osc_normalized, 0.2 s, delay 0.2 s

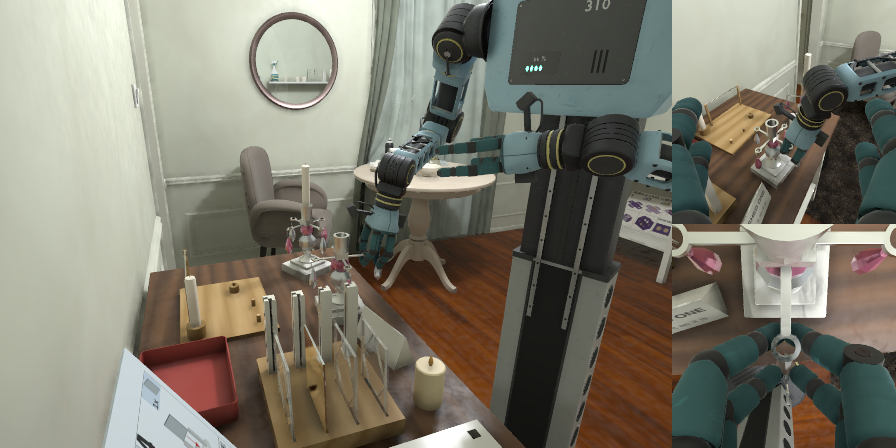R 254 -310 911, 21 -12 -97, -50 -86 0, 0, tips 19 -6 131, 19 7 130, -19 12 131, -19 -9 131. L 266 -97 1185, 7 -98 -17, -100 -8 0, 112, tips 19 66 131, 19 -66 131, -19 -66 131, -19 66 131. Base. Camera 930 264 1306, -66 -68 -32, -72 70 0

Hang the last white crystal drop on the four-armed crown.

[0.003, -0.001, 0.001, 0.000, 0.000, 0.000, 1.00, 0.000, 0.000, 0.000, 0.000, 0.000, 0.000, 0.000, 0.000, 0.000, 0.000, 0.000, 0.000, 0.002, -0.001, -0.001, 0.000, 0.000, 0.000, -1.00, 0.000, 0.000, 0.000, 0.000, 0.000, 0.000, 0.000, 0.000, 0.000, 0.000, 0.000, 0.000, 0.000, 0.000, 0.000]
